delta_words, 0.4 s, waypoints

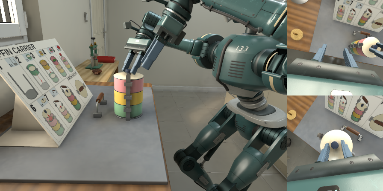R -47 161 716, -38 83 -41, -72 1 69, 37. L 11 94 519, -50 87 -2, -3 0 100, 55. Base. Camera 349, 1 34 94, 100 -4 0

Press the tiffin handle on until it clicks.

R left 4 up 37 away 1 ccw 3 L right 0 B500500500
